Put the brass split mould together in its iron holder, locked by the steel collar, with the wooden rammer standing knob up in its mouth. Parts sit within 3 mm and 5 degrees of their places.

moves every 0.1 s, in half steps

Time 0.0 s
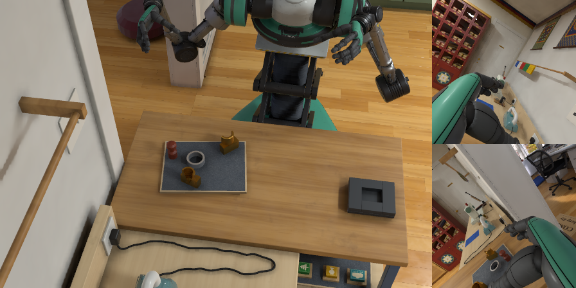C549 R453789620560525424422497437096t515488623i521606624m504606625r487607622l472604602e465859693 L576758567409519464472536589096t515512623i521394624m504394625r487393622l472396602e648836607

hold
B502498500
B508492500
R498500500 L498500500 B516484500
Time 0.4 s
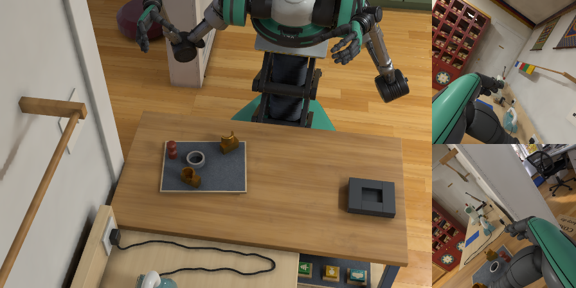C549 R453789619560525424422497437096t515488623i521606624m504606625r487607622l472604602e463859692 L575757567409519463472536589096t515512623i521394624m504394625r487393622l472396602e646836607

B524477500
B530471500
B535466500
B537463500
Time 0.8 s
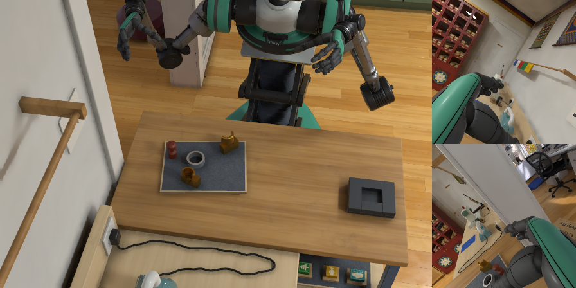C549 R436789609560525424422497437096t515488623i521606624m504606625r487607622l472604602e450859683 L559758556409519464472536589096t515512623i521394624m504394625r487393622l472396602e633836598

B538463500
B536464500
B533468500
B527473500
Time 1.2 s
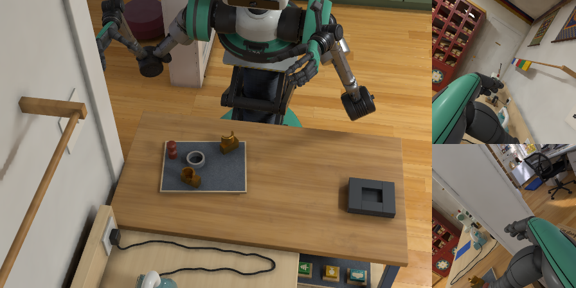C549 R419789598560525424422498437096t515488623i521606624m504606625r487607622l472604602e432859672 L541758545409519464472536589096t515512623i521394624m504394625r487393622l472396602e615836587

B521480500
B512488500
hold
hold
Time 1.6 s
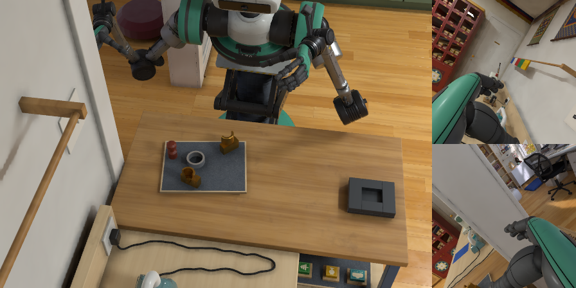C549 R414789595561525424422497437096t515488623i521606624m504606625r487607622l472604602e426859668 L536758542409519464472536589096t515512623i521394624m504394625r487393622l472396602e608836583

hold
hold
hold
hold
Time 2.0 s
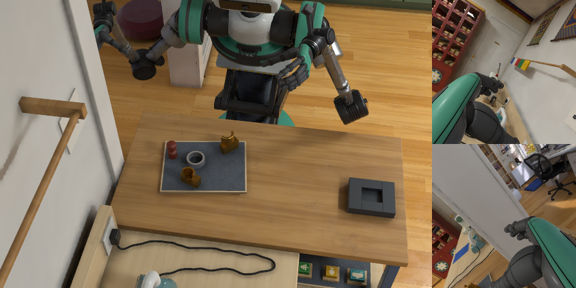C549 R414789595560525424422497437096t515488623i521606624m504606625r487607622l472604602e426859668 L536758542409519464472536589096t515512623i521394624m504394625r487393622l472396602e608836583

hold
hold
hold
Li501500500m501500500r500516501l500505502
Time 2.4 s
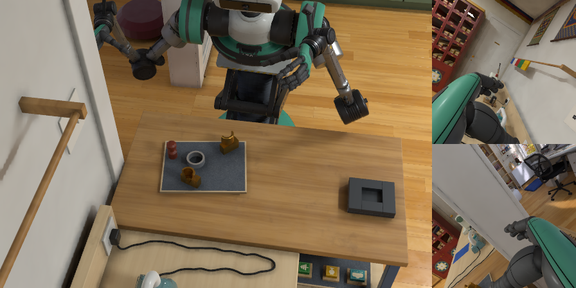C549 R414789595560525424422497437096t515488623i521606624m504606625r487607622l472604602e426859668 L537758542409519464472536589096t515512623i521394624m504394625r487394622l472396602e608836583

Li502500500r500543492l502529507
Li502500500m502500500r502562465l506558491
Lr503548448l507558463
Ll504532455
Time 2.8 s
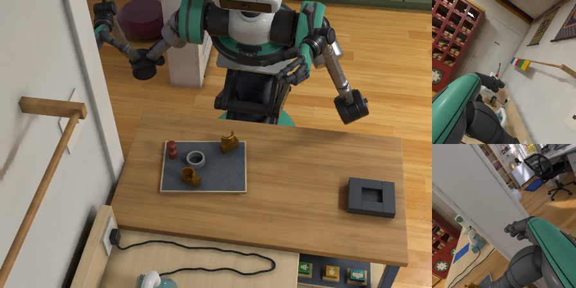C549 R414789595560525424422497437096t515488623i521606624m504606625r487607622l472604602e426859668 L537758542409519464472536589096t515512623i523394624m506394625r490460580l479461582e608836583

Lr501503480l501507467
Lr500500495l500500490
L500500500t500499500i500505501m500502500r500499496l501500495
L493512502499504489500t500493501i500508501m500507500
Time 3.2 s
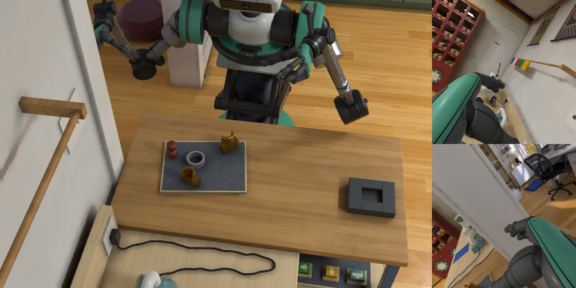C549 R414789595560525424422497437096t515488623i521606624m504606625r487607622l472604602e426859668 L537758542409519464472536589096t515512623i523396625m506394625r490460569l479462562e608836583

L484528506496508474500t500489501i501507501m500512500
L477538509492512465500t500492501i501505500m500511500r500500499
L477540509493512463500t500494500i500505500m500505500
L479540509492512465500i500501500
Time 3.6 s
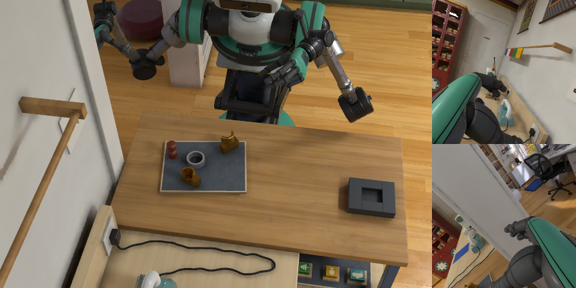C549 R414789595560525424422497437096t515488623i521606624m504606625r487607622l472604602e426859668 L532767544413539469489545589080t515501624i524406625m506406625r490460566l479461560e612834584

L479540511492512465500t500486501i499505501m500506500r500500498l500500499
L479540511493512463500t500499500i500501500m500501500r499500500l500499500
L477540511493512463500r499500500l500500501
L477540511493512463500r500500501l500500501
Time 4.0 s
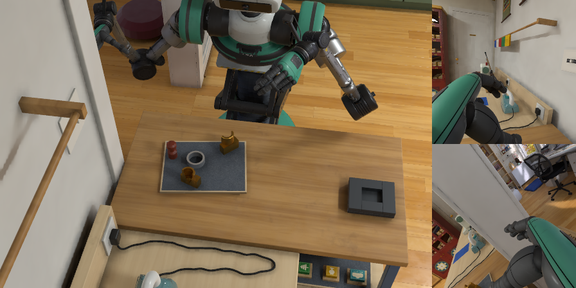C549 R414789595560525424422497437096t515488623i521606624m504606625r487607622l472604602e426859668 L528776546423559474509550586075t515498624i524407626m506408625r489460566l479461560e615831584

L477542511493512463500
L479542511495512464500
L479542511492512465500
L477542511492512465500
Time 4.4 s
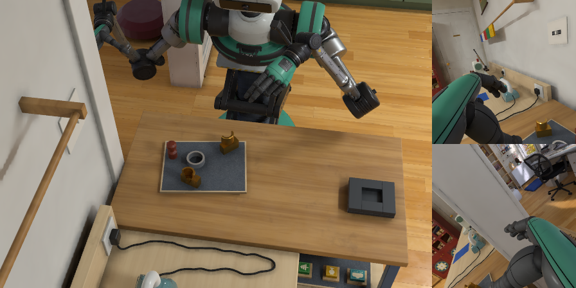C549 R414789595560525424422497437096t515488623i521606624m504606625r487607622l472604602e426859668 L524785549439575476529549582077t515499624i524407626m506407625r490460566l479461560e615828583

L477542511493512463500
L477542511493512463500
L477542511493512463500
L477542511492512465500
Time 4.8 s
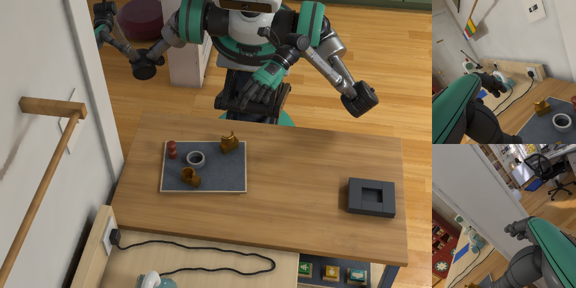C549 R414789595560525424422497437096t515488623i521606624m504606625r487607622l472604602e426859668 L520795551458588476548543576077t515499624i524407626m506407625r490460566l479461560e613824580

L477544511495512464500
L477544511495512464500
L477544511493512463500
L477546511492512465500
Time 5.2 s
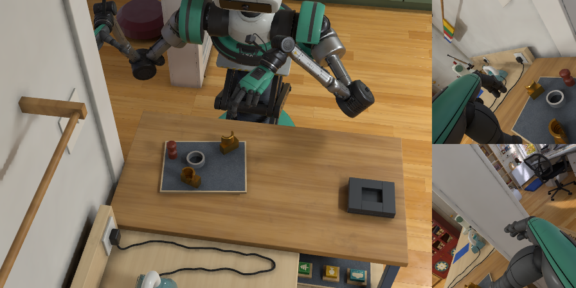C549 R414789595560525424422497437096t515488623i521606624m504606625r487607622l472604602e426859668 L516804553480595475564532569077t515499624i524407626m506407625r490460566l479461560e608820577

L479546509492512465500
L479546509492512465500
L479546511493512463500
L479548509493512463500
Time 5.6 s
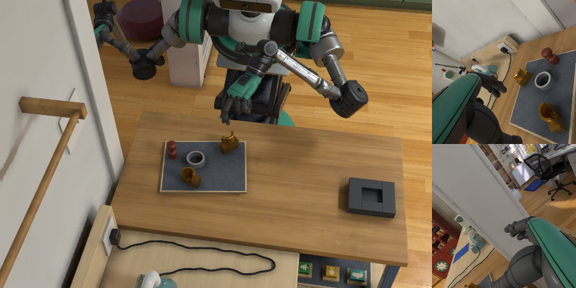C549 R414789595560525424422497437096t515488623i521606624m504606625r487607622l472604602e426859668 L512814555502596471577518562077t515499624i524407626m506407625r490460566l479461560e602818575

L482548508492512465500
L484550508492512465500
L488546507494510468500
L493532504496506476500
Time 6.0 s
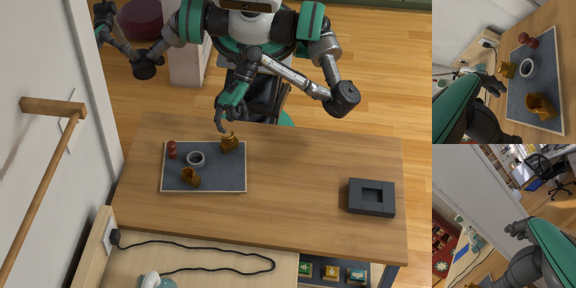C549 R414789595560525424422497437096t515488623i521606624m504606625r487607622l472604602e426859668 L510824556522591465583501555077t515499624i524407626m506407625r490460566l479461560e596816573

Le495490497
hold
hold
L494512501
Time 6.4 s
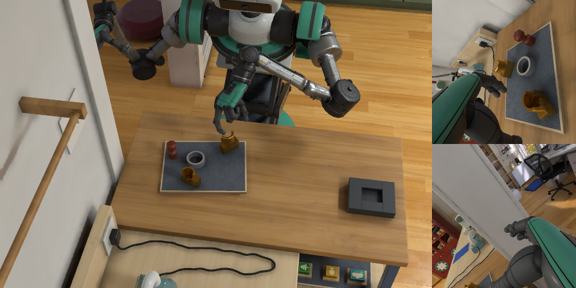C549 R414789595560525424422497437096t515488623i521606624m504606625r487607622l472604602e426859668 L510825556523591464584500555077t515499624i524407626m506407625r490460566l479461560e595815572

L486528499500502500500
L484542500
L486548499
L488554499
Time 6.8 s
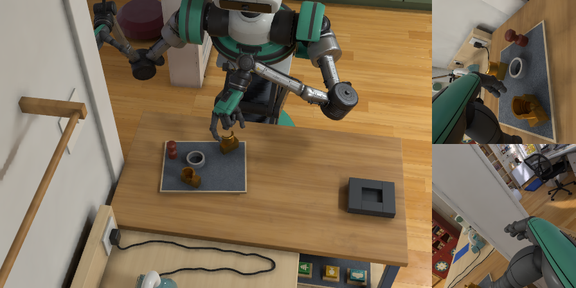C549 R414789595560525424422497437096t515488623i521606624m504606625r487607622l472604602e426859668 L507833556523590464584500554077t515499624i524407626m506407625r490460566l479461560e594819573

L492554500t500498500i500502500m500502500
L498550500t500494500m500503500r500500499l500500499
L500542500t500497500m500502500r500500499l501500500
L500532500t500495500i500502500m500502500
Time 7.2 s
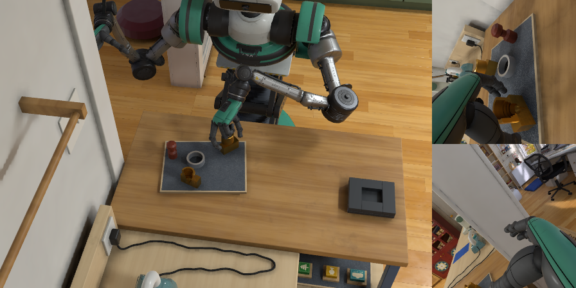C549 R414789595560525424422497437096t515488623i521606624m504606625r487607622l472604602e426859668 L506842556523591465584500554071t515495624i524409625m506410625r490460566l479461559e596824574

L500520500t500501500m500501500r500500501
L500510500
L500504502
hold
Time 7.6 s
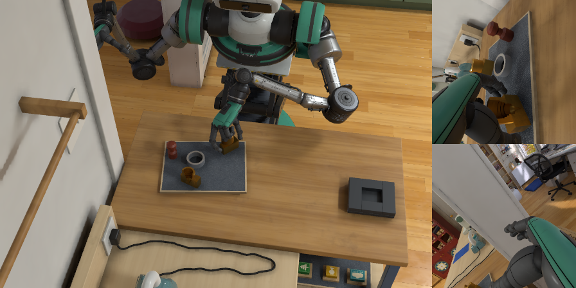C549 R414789595560525424422497437096t515488623i521606624m504606625r487607622l472604602e426859668 L506845556523591464584500554070t515496624i524410625m506410625r490460567l479461560e596825575

Lt500497500i500502500m500503500
Lt500491500i500508500m500508500
Lt500488500i500512500m500512500
Lt500488500i500512500m500512500
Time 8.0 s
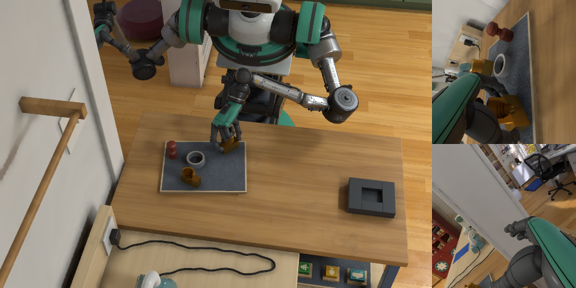C549 R414789595560525424422497437096t515488623i521606624m504606625r487607622l472604602e426859668 L506845556523591464584500554056t515489624i524418626m506418626r490460567l479461560e596825575

Lt500496500i500501500m500501500r500500499
L502498500t501483498i499505499m500506498r500500497l500500498
Lt502471495i499511499m500512497l500500497
Lt502468493i499514498m500515496r500500497
Lt502467493i499517498m500518496r500500497l501500497
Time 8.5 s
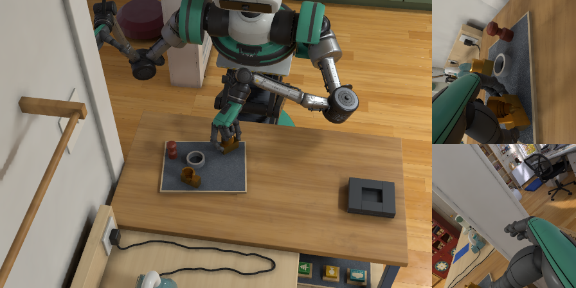C549 R414789595560525424422497437096t515488623i521606624m504606625r487607622l472604602e426859668 L506845556523591464584500554054t515487624i524418625m506418625r490460563l479461557e596825575

Lr500500497
Lr500500497l501499498
Lr500500497l500500498
hold
Lt502467492r500499497l500500498
hold
L500498500
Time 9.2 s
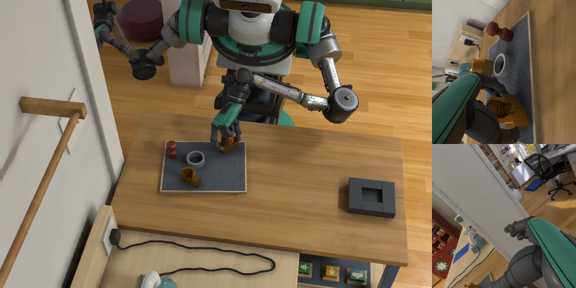C549 R414789595560525424422497437096t515488623i521606624m504606625r487607622l472604602e426859668 L506845556523591464584500554054t516487624i524418625m507418625r491459557l479460552e596825575

Lr499499499l500499499
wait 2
L502476499r500499499l500499499
L512456495
L540448481500506500500
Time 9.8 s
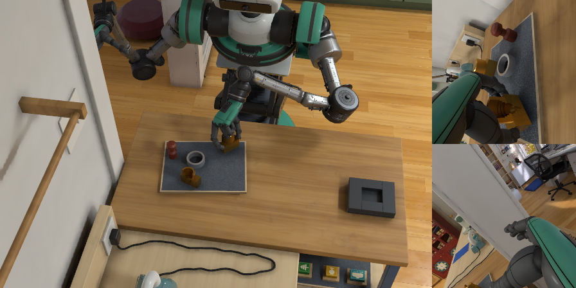C549 R414789595560525424422497437096t515488623i521606624m504606625r487607622l472604602e425859668 L507842555523591464584500554054t516487624i524418625m507418626r490458556l478459551e596824574

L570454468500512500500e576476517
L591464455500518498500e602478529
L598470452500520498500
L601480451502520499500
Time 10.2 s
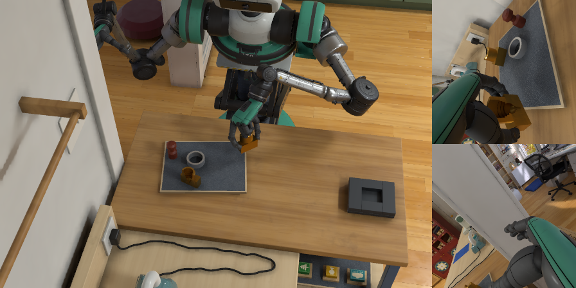C549 R414789595560525424422497437096t515488623i521606624m504606625r487607622l472604602e426859668 L523835547520590462590499544054t516487624i524418625m507418626r490458556l478458551e614820580

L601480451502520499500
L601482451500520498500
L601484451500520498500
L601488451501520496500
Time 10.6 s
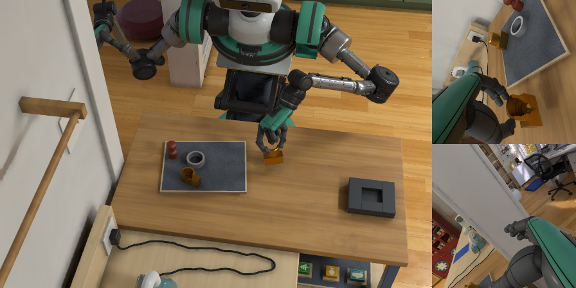C549 R414789595560525424422497437096t515488623i521606624m504606625r487607622l472604602e426858668 L544831537515591460595497531018t516464620i523430624m506433622r490458556l478458551e631817591

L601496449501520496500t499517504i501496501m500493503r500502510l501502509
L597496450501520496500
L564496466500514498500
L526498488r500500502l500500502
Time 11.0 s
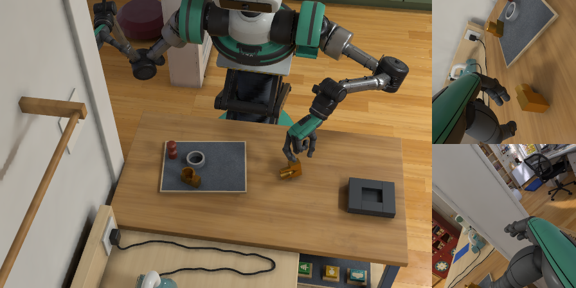C549 R414789595560525424422497437096t515488623i521606624m504606625r487607622l472604602e426859668 L561830528512591459598495519035t516477624i524427625m506427625r490460565l479461559e639814599

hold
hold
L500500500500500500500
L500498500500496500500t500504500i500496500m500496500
